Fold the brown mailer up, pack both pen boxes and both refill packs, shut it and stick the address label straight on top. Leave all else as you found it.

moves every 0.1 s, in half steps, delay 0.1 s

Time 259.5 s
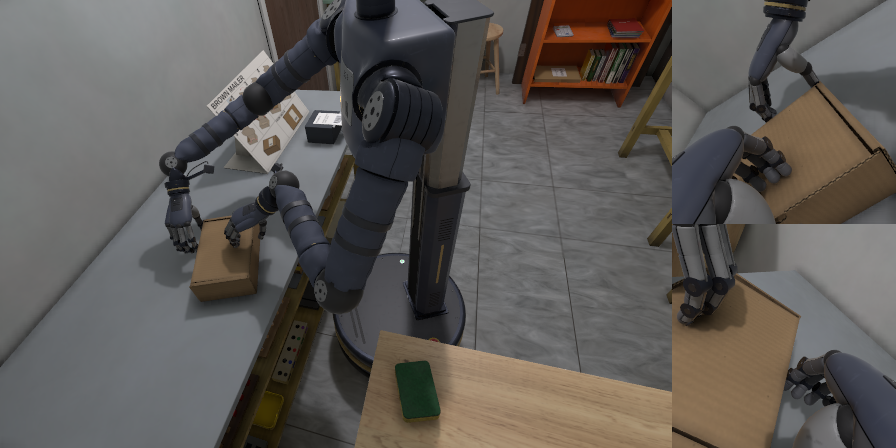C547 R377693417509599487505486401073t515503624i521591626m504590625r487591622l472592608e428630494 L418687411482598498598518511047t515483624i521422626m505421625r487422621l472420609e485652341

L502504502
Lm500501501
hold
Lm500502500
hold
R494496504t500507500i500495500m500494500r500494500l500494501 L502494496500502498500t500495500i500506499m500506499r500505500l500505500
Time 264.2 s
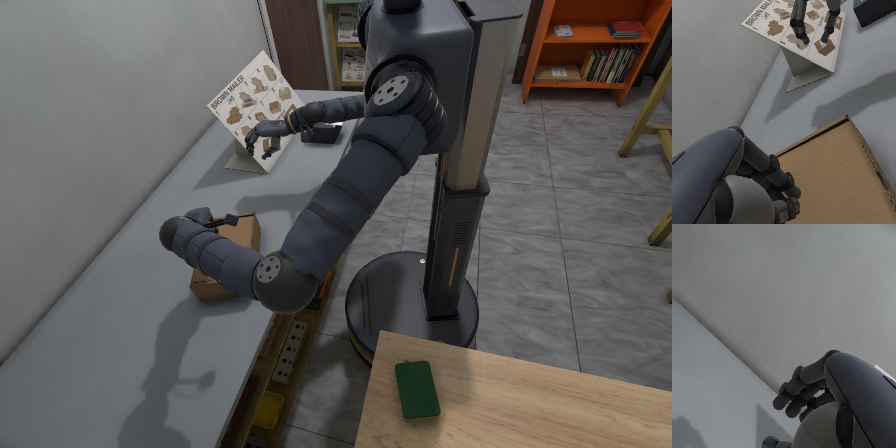C547 R425670488443582497418443497025t515527625i521566625m504567625r487567622l472569609e548658528 L403672406495598520522521405000t515459624i521449626m504451625r487449622l472447609e467613326

B460503423
B460503426
B462502430
B465502435
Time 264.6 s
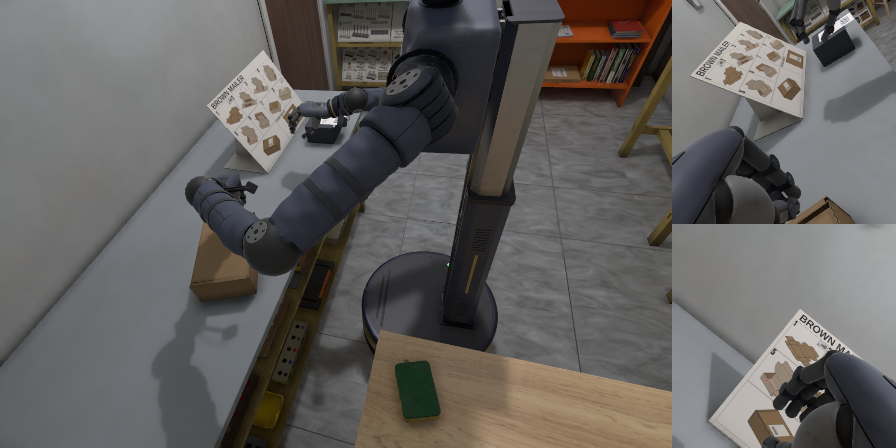C547 R458670512443582510420442516025t515527625i521566625m504567625r487567622l472569609e586658522 L418672436500598520500520402000t515459624i521449626m504451625r487449622l472447609e461613343

Lt500497499 B470502442
R498500498 B475502452
B480501464
L496502498 B486501476
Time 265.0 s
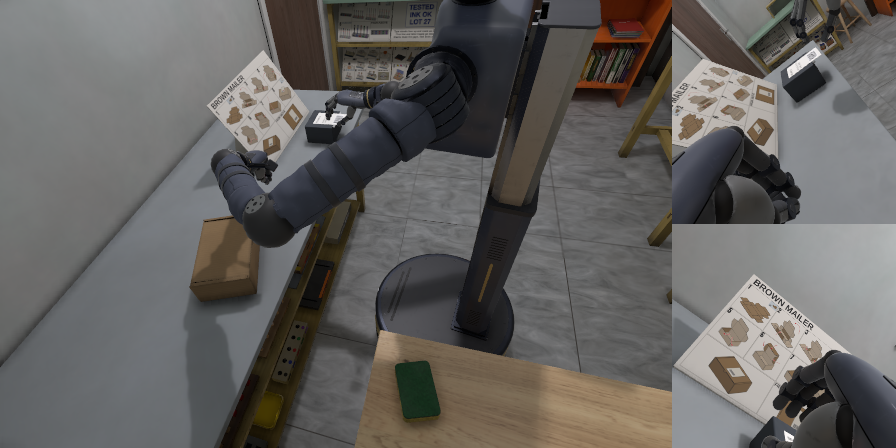C547 R482670522446582519423442528025t515527625i521566625m504567625r487567622l472569609e606658514 L431671453503598520485521403000t515459624i521449626m504451625r487449622l472447609e460613353

R496500498 B493500488
R494502498 L496502496t501496499
hold
hold
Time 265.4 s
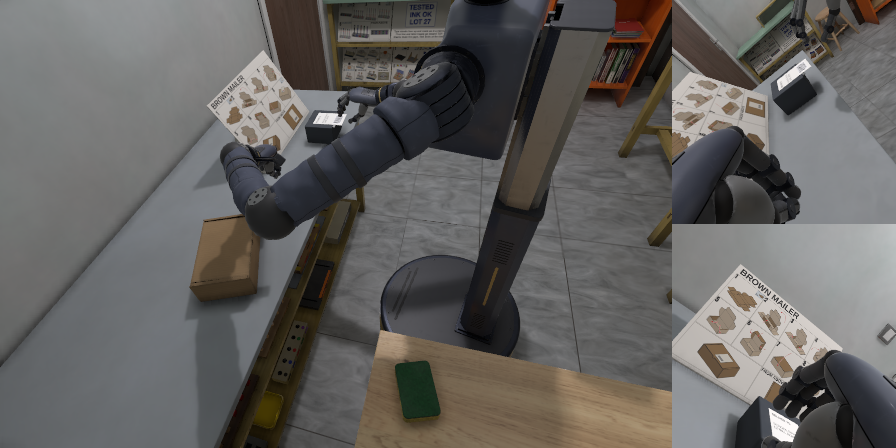C547 R489670524447582522424442531025t515527625i521566625m504567625r487567622l472569609e612658511 L435672457504598520480521404000t515459624i521449626m504451625r487449622l472447609e460613356

hold
hold
R515516528504496508500
R529532559506492516500
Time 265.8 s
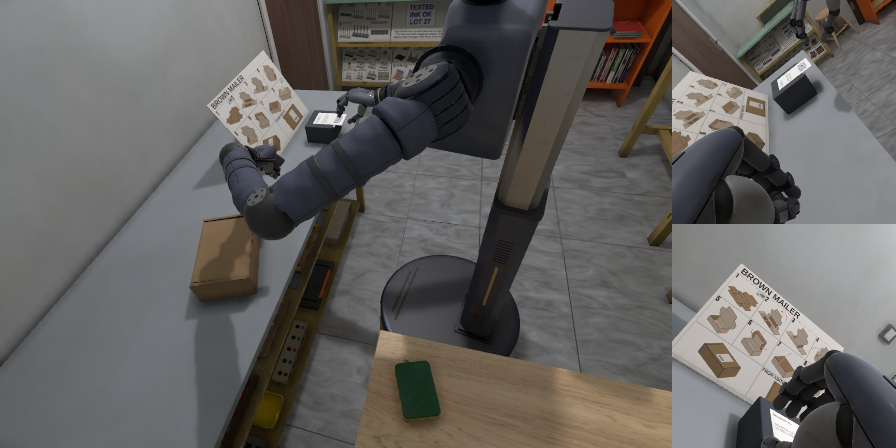C547 R489670524446581522425442531025t515527625i521566625m504567625r487567622l472569609e615657511 L435672457504598520480521404000t515459624i521449626m504451625r487449622l472447609e460613356

R537540571506490518500 Lt500497499
R535540571506490518500
R531542569508490520500
R521542562508492522500
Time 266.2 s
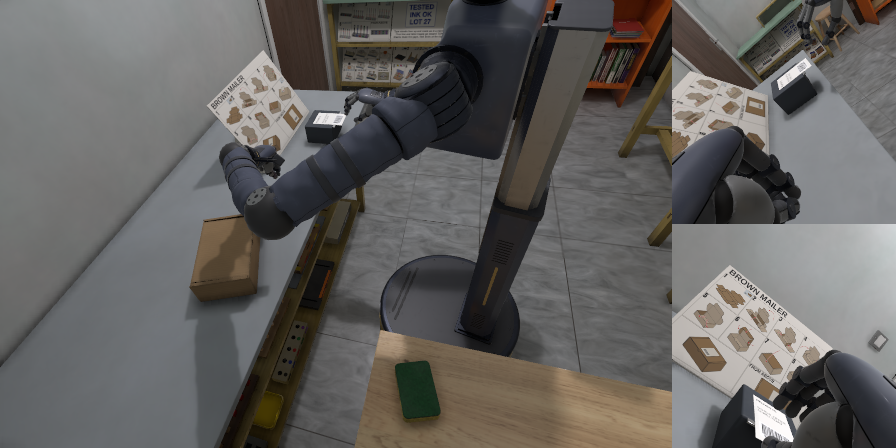C547 R496678540434572521431431522025t515527625i521566625m504567625r487567622l472569609e623653510 L435672458504598520480521404000t515459624i521449626m504451625r487449622l472447609e460613356

R495544546508496524500
R469540529508498522500 Lt501496499
R458528517506500516500
R460514511502500508500
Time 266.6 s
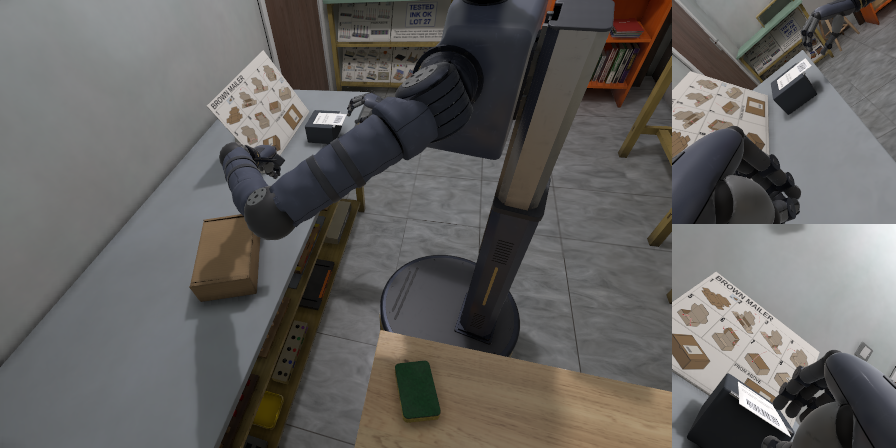C547 R493687549422559522443419516025t515527625i521566625m504567625r487567622l472569609e611661502 L435672458504598520480521404000t515459624i521449626m504451625r487449622l472447609e460613356

R466504509
R470500509
R482500506 Lt501497499
hold
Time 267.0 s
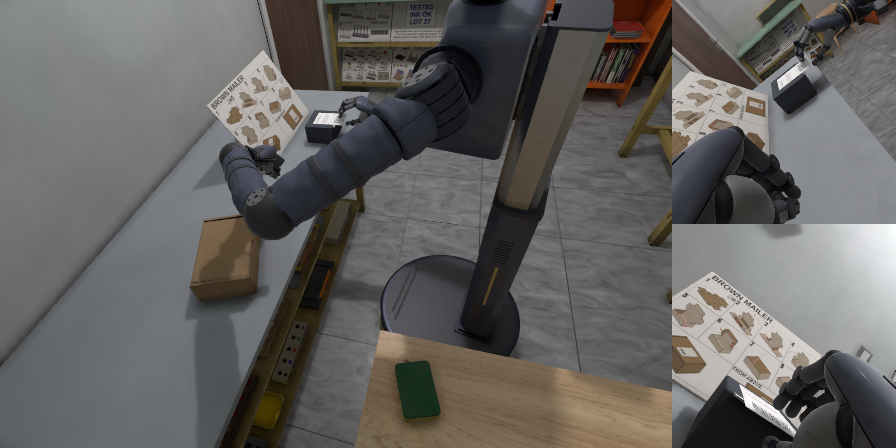C547 R486688551421557522445418516025t515527625i521566625m504567625r487567622l472569609e605662504 L435672458504598520480521404000t515459624i521449626m504450625r487449622l472447609e460613356

hold
hold
Rt500506500i500496500m500495500r500494500l500494500
hold
Ri500496500m500495500r500494500l501494500
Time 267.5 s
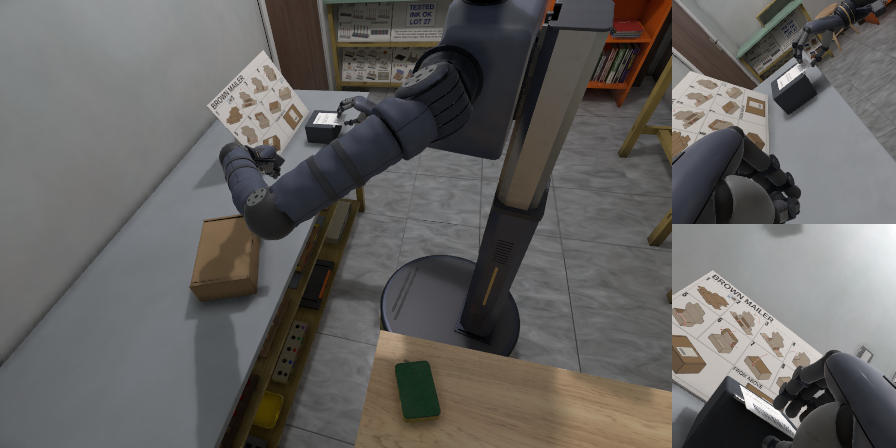C547 R486688551421557522445418516020t515529625i521565625m504565625r487564622l472566609e605662504 L435672457504598520480521404000t515459624i521449626m504451625r487449622l472447609e460613356

Rt500505500i500496500m500495500r500494500l501494500
R500500500t500505500i500496500m500495500r500494500l500494500 Lt500497499
Rt500505500i500495500m500495500r500494500l500495500
Rt500505500i500495500m500495500r500494500l500494500
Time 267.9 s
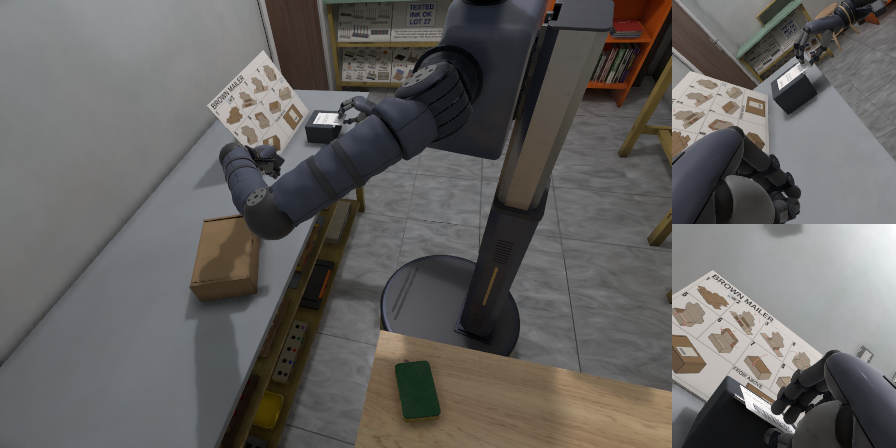C547 R486688551421557522445418516008t515536625i521560625m504558625r487557622l472558609e605662504 L435672457504598520480521404000t515459624i521449626m504451625r487449622l472447609e460613356

Rt500505500i500495500m500495500r500495500
Rt500505500i500495500m500495500
Rt500501500i500495500m500500499
Rt500506498i500499499m500499499r501498499l500498500
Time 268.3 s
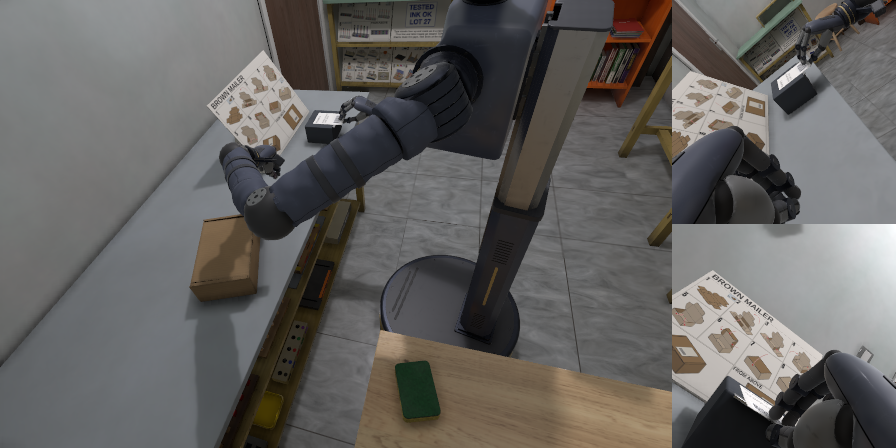C547 R486688551421557522445418516001t515538626i521554626m504555626r487552622l472553609e605662504 L435672457504598520480521404000t515459624i521449626m504450625r487449622l472447609e460613356

Rt501511496i500498498m500498498r501498499 Lt501496499
Rt501513496i500497498m500497499
Rt501511496l500499500
hold
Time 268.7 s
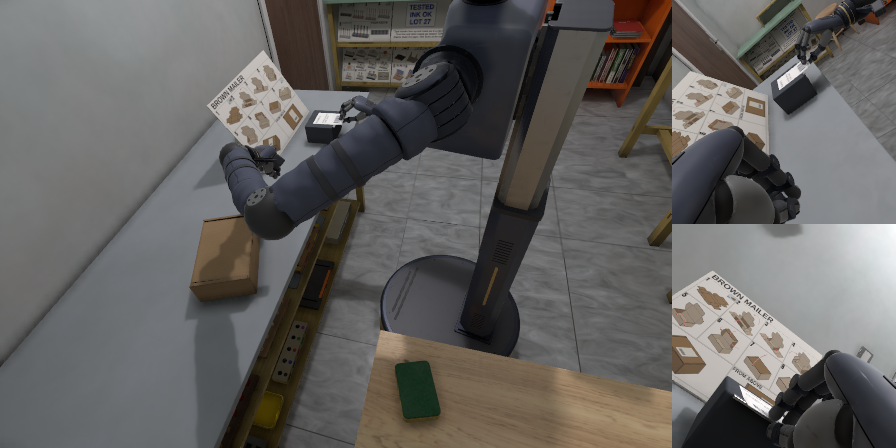C547 R486688551421557523445418516000t515540625i521554625m504555625r488552622l472552609e605662504 L435672457504598520480521404000t515459624i521449626m504450625r487449622l472447609e460613356

Rm501496499
Rt501509497 Lt501497499
hold
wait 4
Re496502492
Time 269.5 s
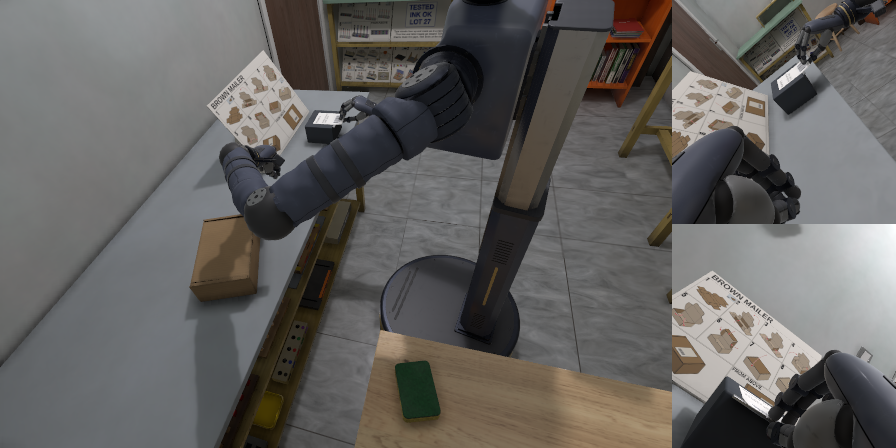C547 R486688551421557523445418515000t516540624i521554625m504555626r488552622l472551609e605662503 L435672457504598520480521404000t515459624i521449626m504451625r487449622l472447609e460613356

Re490506484
Re488508478
Re486508476
Re484508476
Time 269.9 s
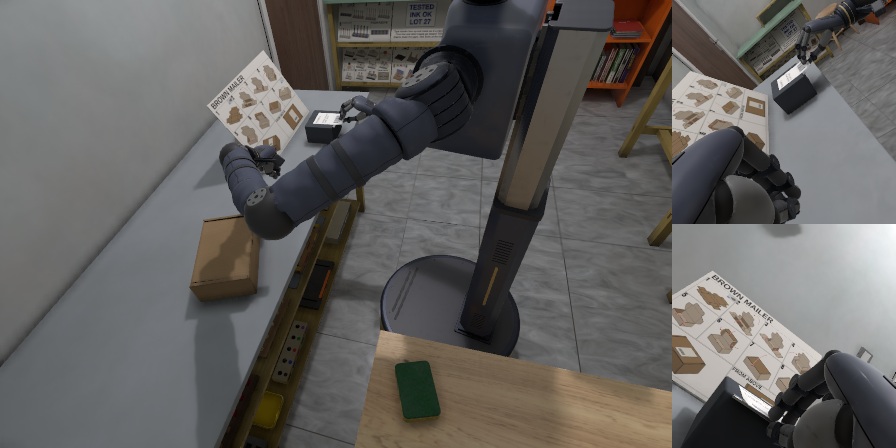C547 R486688551421557523445418515000t516540624i521554625m504555626r488552622l472551609e604664500 L435672457504598520480521404000t515459624i521449626m504451625r487449622l472447609e460613356

R500502498e486508474
R512496494e504502480
R528490491m500495498
R544482487
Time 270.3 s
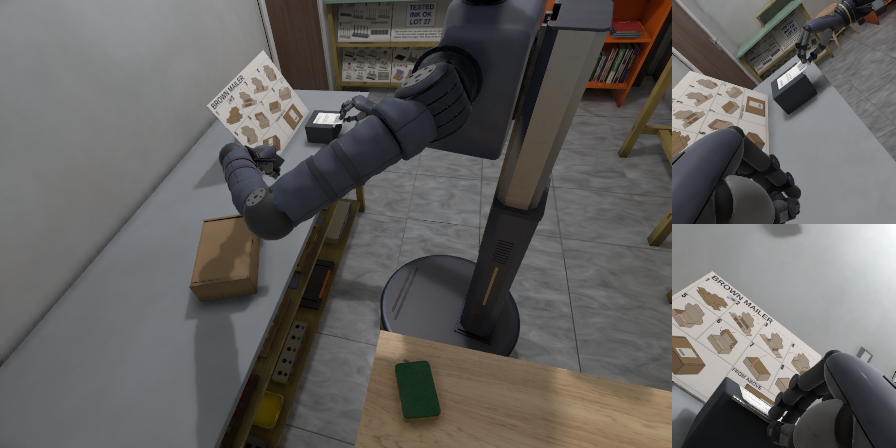C547 R488687550421557523445418516000t515541624i521555625m504554626r488552622l472551609e604664495 L434672458504598520480521404000t515459624i521449626m504451625r487449622l472447609e460613356

R548474487
R544466489t501507498i499495498
R540460489 Lt500497499
R542454487
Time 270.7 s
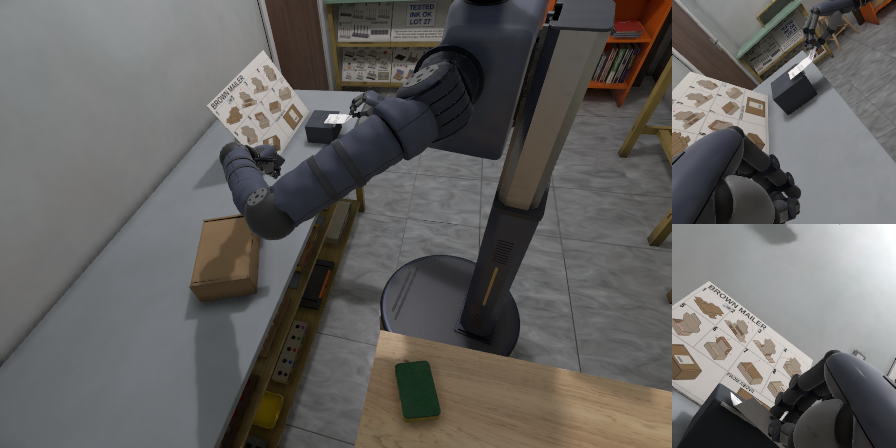C547 R498680547421557523445418516000t515542624i521554625m504553625r488550621l472551609e616660494 L435672458504598520480521404000t515459624i521449626m504451625r487449622l472447609e460613356

R542448487
R534434485 L500498498
R520426478500502500500
R487444462500506500500
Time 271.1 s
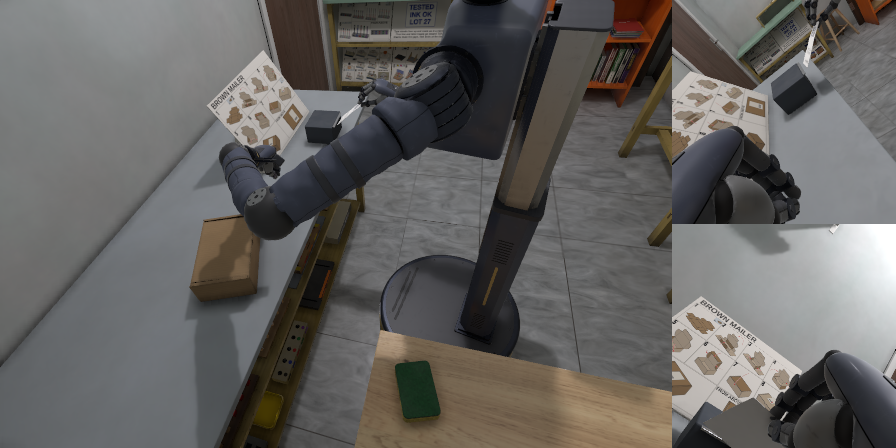C547 R505668544421557523445418516000t515542624i521554625m504553625r488550621l472551609e625655496 L435672457504598520480521404000t515459624i521449626m504451625r487449622l472447609e460613356

R455468443500510500500 L500502500
R437482435502512502500 L500502500
R435488435502512502500 Lt501496499
R433492433500512500500e439534469
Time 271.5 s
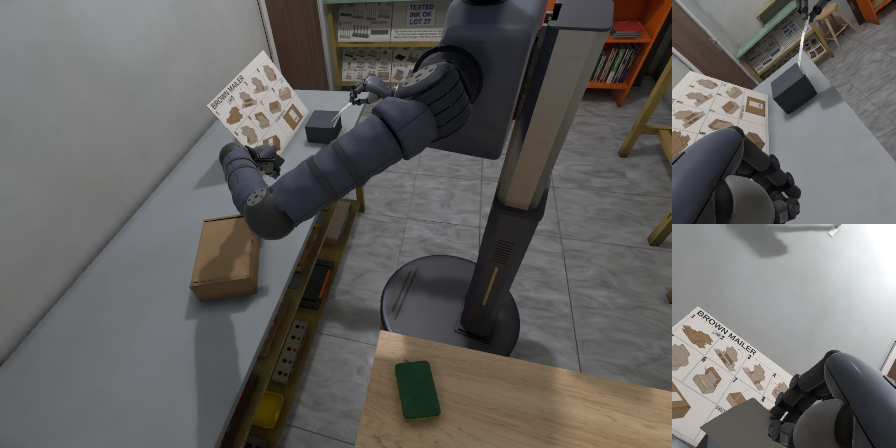C547 R495661533423557529447418520000t515542624i521554625m504553625r488550621l472551609e624656497 L435672457504598520480521404000t515459624i521449626m504450625r487449622l472447609e460613356

R433492433500512500500e435532463
R435492435500512500500e431530465
R433492435500512500500e430526481
R433492433500512500500e428520499 Lt501497499
